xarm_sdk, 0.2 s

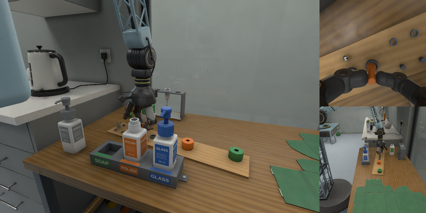R 671 76 46, 0 0 -100, 57 82 1, 9, tips 0 -19 158, 30 121 160, 0 13 161, -30 124 157. Base. Camera 130 -193 339, 89 33 -32, 35 -94 0
arm.set_servo_cartesian([670.9, 76.3, 45.8, 179.7, 0.0, 145.0])
arm.set_gripper_position(49)
arm.move_thumb(0.0, -18.6, 158.3)
arm.move_index(30.3, 121.5, 159.9)
arm.move_middle(0.0, 13.4, 160.7)
arm.move_ring(-30.3, 124.4, 157.2)
base.move(0.0, 0.0, 0.0)

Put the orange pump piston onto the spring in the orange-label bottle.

arm.set_servo_cartesian([659.6, 72.1, 92.7, 179.4, -1.1, 145.0])
arm.set_gripper_position(0)
arm.move_thumb(0.0, -14.6, 155.2)
arm.move_index(30.3, 118.5, 162.9)
arm.move_middle(0.0, 5.4, 155.7)
arm.move_ring(-30.3, 117.4, 163.2)
base.move(0.2, 0.0, 0.0)
